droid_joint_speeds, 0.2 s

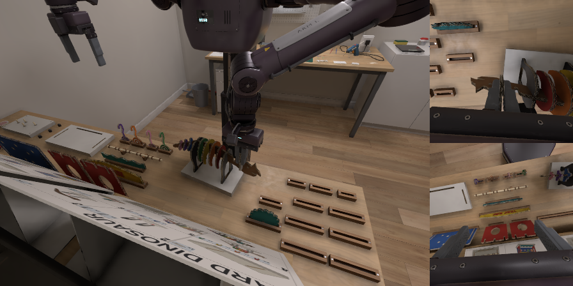R joints -17 134 24 119 -67 35 143, 412 -303 424, 0 0 -100, 0 100 0, 110. L joints 91 46 -122 116 -61 -13 -27, 370 185 146, 1 0 -100, -7 -100 0, 6. Torso joints 855. Base. Camera 798 323 586, -68 -36 -64, -43 90 -5

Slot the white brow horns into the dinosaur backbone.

[0.00, 0.00, 0.00, 0.01, 0.00, -0.01, 0.00, 0.00, -0.06, -0.02, -0.02, -0.06, 0.06, -0.03, -0.04, 1.00, 0.003, 0.000, 0.000, 0.00]
